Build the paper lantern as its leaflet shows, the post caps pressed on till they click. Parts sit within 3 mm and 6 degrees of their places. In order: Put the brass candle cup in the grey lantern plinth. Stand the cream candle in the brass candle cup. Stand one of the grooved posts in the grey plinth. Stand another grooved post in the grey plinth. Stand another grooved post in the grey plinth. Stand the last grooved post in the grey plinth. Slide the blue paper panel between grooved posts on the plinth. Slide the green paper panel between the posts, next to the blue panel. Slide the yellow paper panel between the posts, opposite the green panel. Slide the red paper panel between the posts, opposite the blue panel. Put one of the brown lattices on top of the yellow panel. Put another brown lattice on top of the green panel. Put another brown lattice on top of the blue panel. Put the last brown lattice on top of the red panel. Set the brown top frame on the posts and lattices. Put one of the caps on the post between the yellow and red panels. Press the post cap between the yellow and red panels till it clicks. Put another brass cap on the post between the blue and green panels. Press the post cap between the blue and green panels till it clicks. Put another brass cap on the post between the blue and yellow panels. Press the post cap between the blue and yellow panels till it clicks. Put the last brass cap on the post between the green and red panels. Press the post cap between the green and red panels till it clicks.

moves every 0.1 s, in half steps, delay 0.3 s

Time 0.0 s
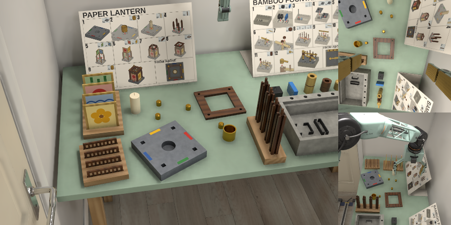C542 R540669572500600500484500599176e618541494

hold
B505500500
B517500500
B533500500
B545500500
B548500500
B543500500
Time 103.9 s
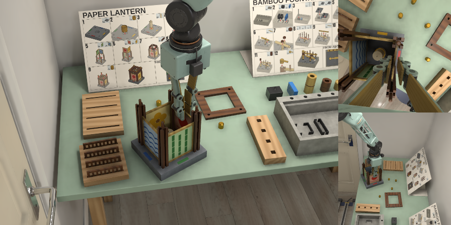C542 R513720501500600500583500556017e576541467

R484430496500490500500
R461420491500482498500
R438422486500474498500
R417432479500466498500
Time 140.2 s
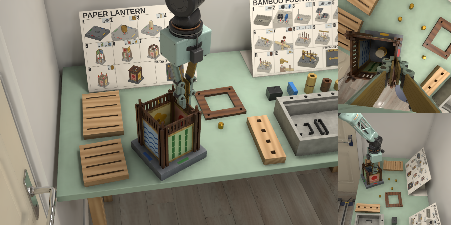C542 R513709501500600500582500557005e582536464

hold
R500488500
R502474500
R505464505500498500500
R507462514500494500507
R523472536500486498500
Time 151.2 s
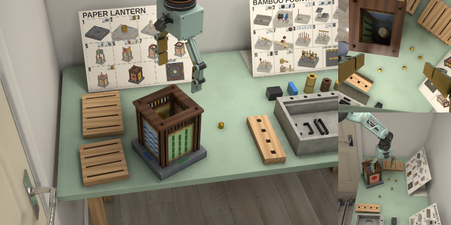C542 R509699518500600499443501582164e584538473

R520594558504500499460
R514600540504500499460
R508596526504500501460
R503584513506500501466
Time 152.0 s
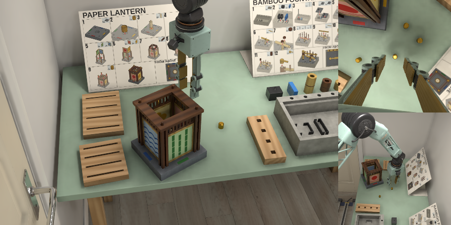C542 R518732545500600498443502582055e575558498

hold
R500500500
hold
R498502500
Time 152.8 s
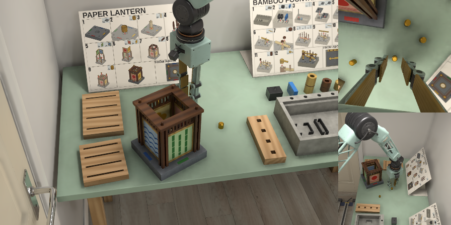C542 R519741546500600500443500582043e572562499

R500536500
R500522500
R500508500
hold
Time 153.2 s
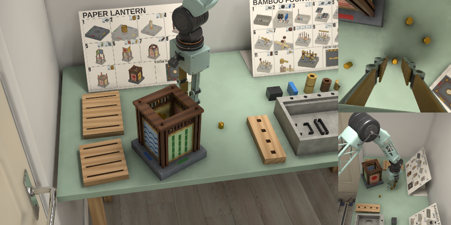C542 R519749546500600500443500582043e569566502

hold
R500500500500500500460
R500500500500500500460
R500500500500500500460
hold
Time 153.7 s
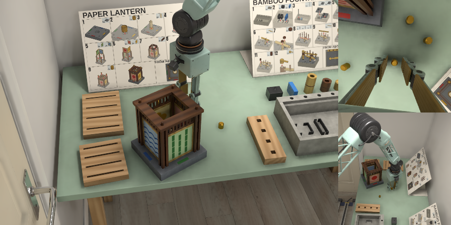C542 R518751546500600500443500582043e568568503

hold
hold
R500500500500500500460
hold
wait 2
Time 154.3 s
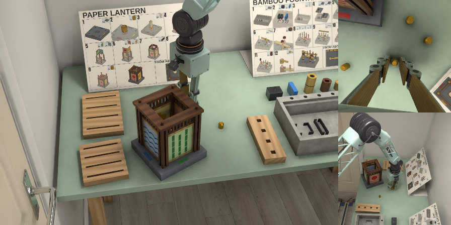C542 R518751546500600500443500582022e568568503

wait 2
R500490500
R500476500500502500500
R500450498500504500500
R499430496498506500500
R498408491498508500500
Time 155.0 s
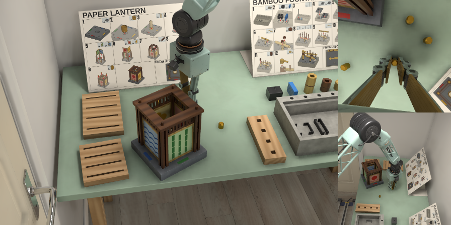C542 R518750546500600500443500582018e569568503

R494400488498510498500
R492396482498510498500
R487398475498512498500
R485400466498512498500
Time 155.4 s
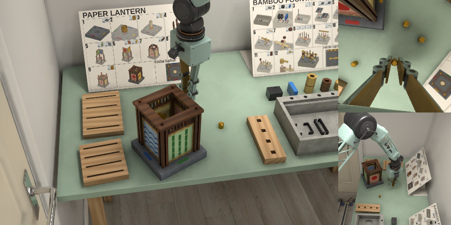C542 R518736545499600501446499584018e574559497

R481402459498512498500
R478408452498512500500
R476416443496514499500
R472426432496512499500
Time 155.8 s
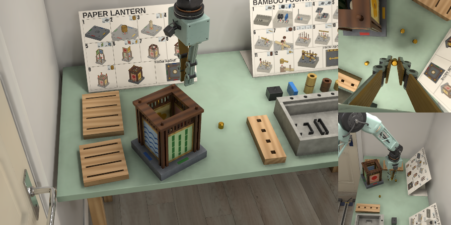C542 R516714540500600501454499589018e582546487

R467438427498510498500
R467458427498508498500
R470482434
R478508452496502499500
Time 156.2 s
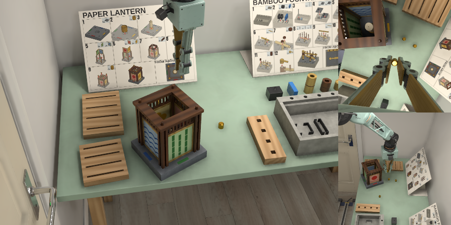C542 R511696528499600501462499593018e587537475

R486524470
R494528488
R498522498
R502512500
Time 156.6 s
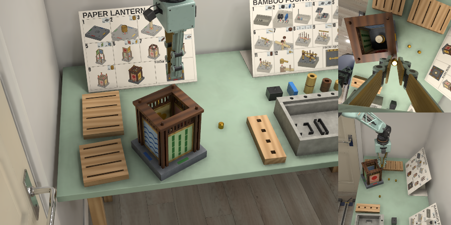C542 R505691515501600501466499594018e585535466

R500504500500500502500
hold
hold
R500506498502500500500
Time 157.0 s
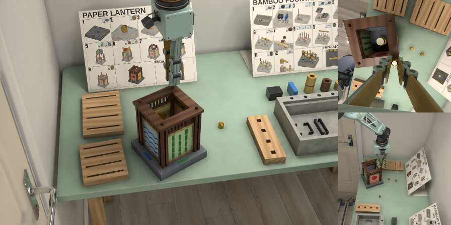C542 R505696513501600500466500594018e583537467

R500512498
R500516500
R500514502
R500512500
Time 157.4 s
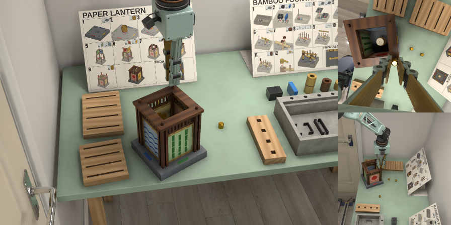C542 R505696513500600500466500594018e583536467

R500510500
R500506500
R500504500
hold
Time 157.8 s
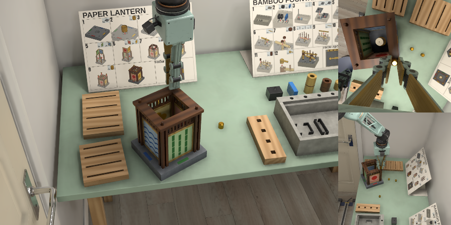C542 R505699513500600501466500594018e582538468

hold
hold
R500500500500500500513
hold
hold
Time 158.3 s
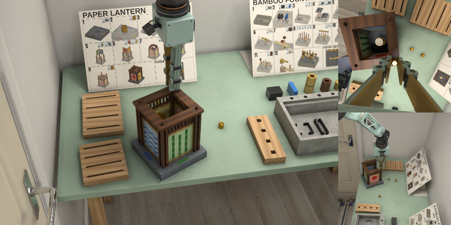C542 R505700513500600501466499594018e581538468

hold
hold
hold
R500490500
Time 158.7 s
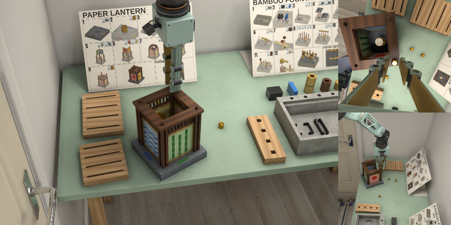C542 R505700513500600501466499594031e581538468

R500478500
R500474500
R500480500498500500500
R500490500
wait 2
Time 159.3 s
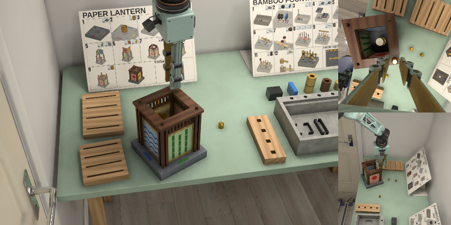C542 R505697513500600501466499594031e583536467

R500502500500500500469
hold
hold
hold
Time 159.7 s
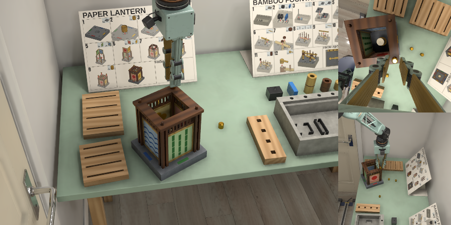C542 R505695513500600500466500594031e584536467

hold
hold
hold
hold
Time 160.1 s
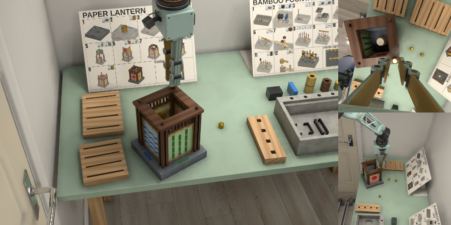C542 R505695513500600500466500594018e584536467

hold
R500504500
R500506500
R500506500
R500504500
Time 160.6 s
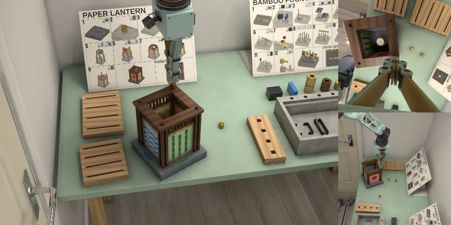C542 R505695513500600500466500594000e584536467

hold
hold
R500502500
R500504500
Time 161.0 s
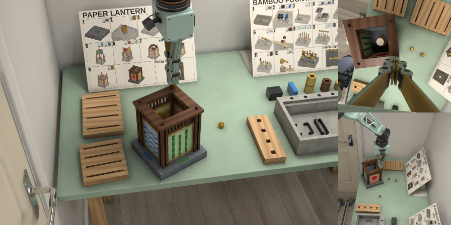C542 R505697513500600500466500594000e583537467

R500506500
R500508500
R500510500
R500514500
R500516500
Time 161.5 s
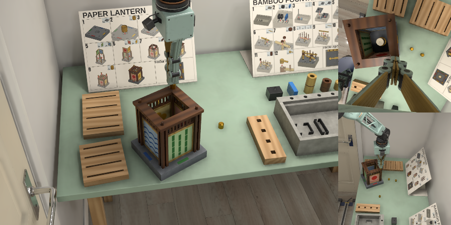C542 R505697513500600500466500594000e583537467

R500516500
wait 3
R500504500
R500494500500500500527
R500492500
hold
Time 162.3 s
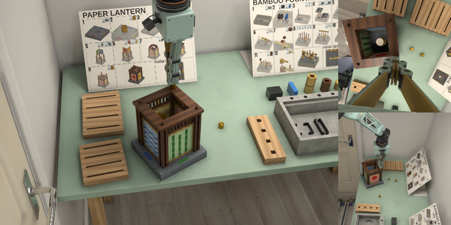C542 R505697513500600500466500594000e583537467

hold
R500500500
hold
R500500500
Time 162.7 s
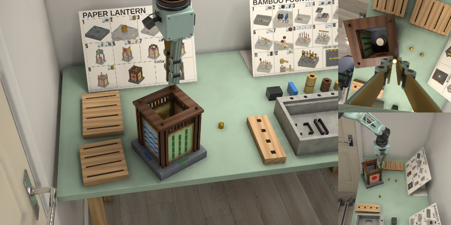C542 R505696513500600500466500594011e584536467

R500506500
R500514500
R500518500
R500518500
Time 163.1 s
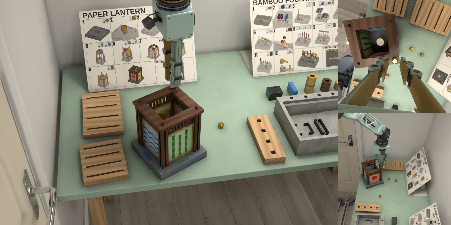C542 R504696513500600500466500594033e583536467

R500514500
R500510500
R500506500
hold
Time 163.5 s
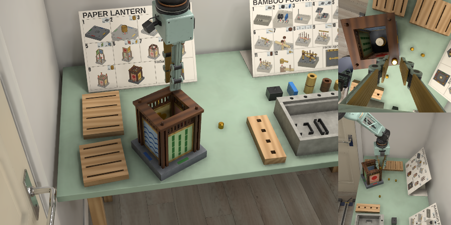C542 R505699513500600500466500594033e582538468

hold
R500498500500500500467
hold
R500500500
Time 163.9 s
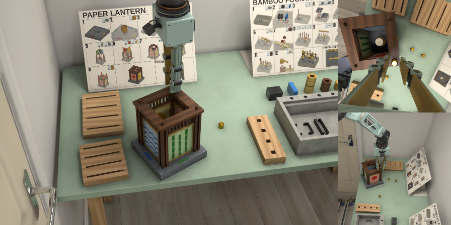C542 R505701513500600500466500594033e581538468

hold
hold
hold
hold
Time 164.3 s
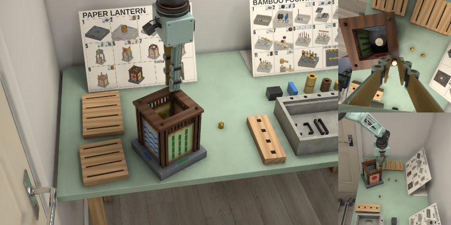C542 R505700513500600500466500594023e581538468

hold
R500498500
R500494500
hold
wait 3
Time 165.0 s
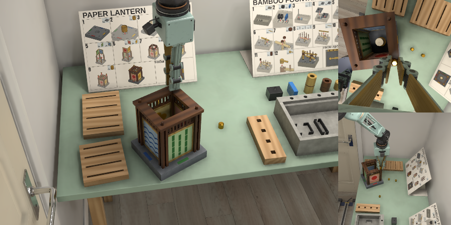C542 R505700513500600500466500594018e582538468

R500502500
R500504500500500500513
R500504500
hold
hold
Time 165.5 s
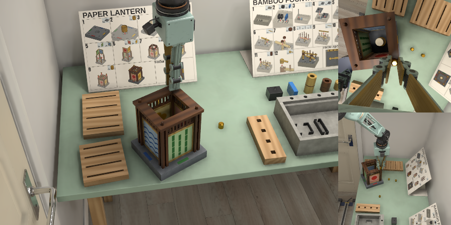C542 R505700513500600500466500594018e582538468

hold
hold
R500490500
R500478500
R502466500
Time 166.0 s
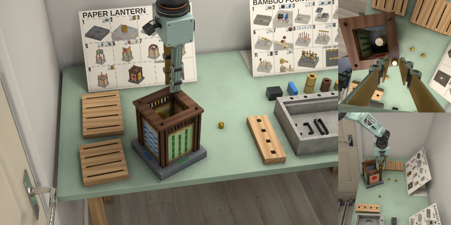C542 R505701513500600500466500594031e581538468

R508464502
R527480506
R547502509500500500503
R564528515
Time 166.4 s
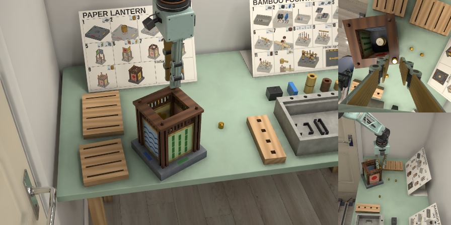C542 R505695513500600500466500594031e583536467

R578544516498500500507
R582558517498500498500
R580564516500500498503
R577570515
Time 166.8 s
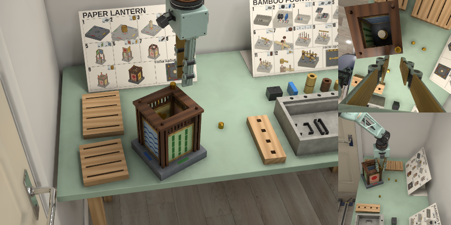C542 R516697515499600500466499594037e589533468

R573576514
R567580513
R559582511
R549584511
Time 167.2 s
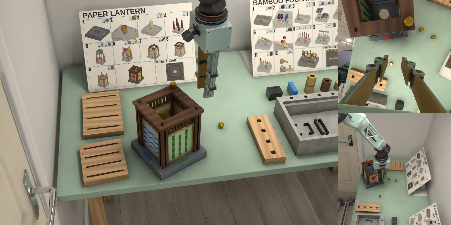C542 R530710518499600500466500594041e592534474

R535580508
R522568503
R512556501
R504538499
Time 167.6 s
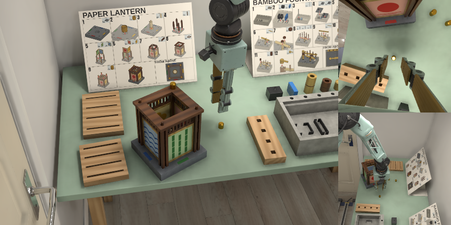C542 R544729521499600499466500594041e589540484

R500522500
R500508500
hold
hold
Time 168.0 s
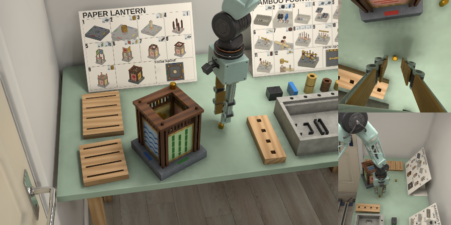C542 R546740521500600499466500594041e583547490

hold
R500512502
R500526502
R500540500
R500542500
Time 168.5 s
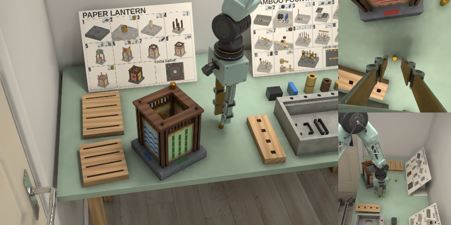C542 R546741521500600500466500594041e582548491

R500534500
R500522500
hold
R500502500
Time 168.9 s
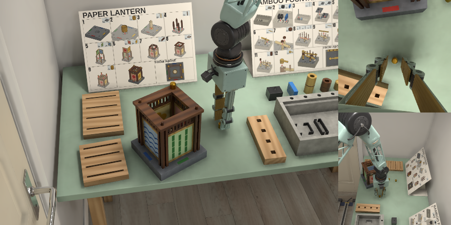C542 R546748522500600500466500594041e578553494

hold
R500500500500500500460
hold
hold
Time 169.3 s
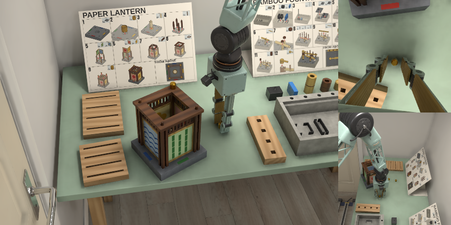C542 R546751522500600500466500594041e577555495

hold
hold
hold
hold
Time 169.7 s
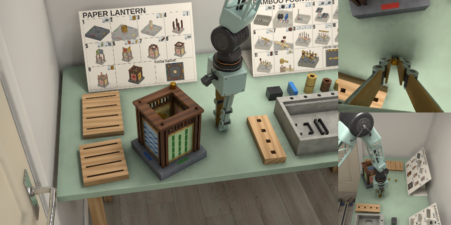C542 R546751522500600500466500594018e577555495

hold
R500488500
R500472500
R498444498
R495420495
R492402490
R485394484
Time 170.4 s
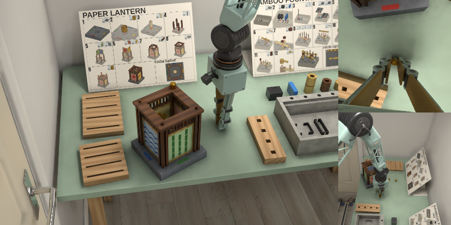C542 R546749522500600500466500594018e578553494

R477392476
R470394469
R463400463
R456406457
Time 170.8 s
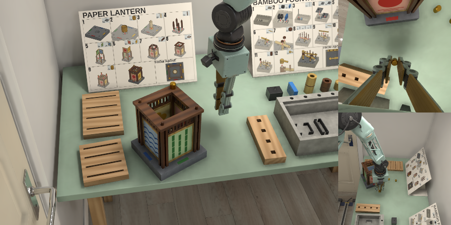C542 R544729520499600501466499594018e588540483

R448414449
R443420442
R439430435
R431438431
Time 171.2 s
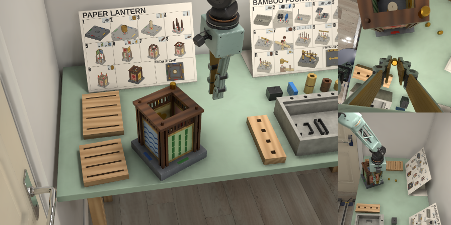C542 R537707512500600501466499594018e597530469

R426452428
R423462423
R422476421
R422488419
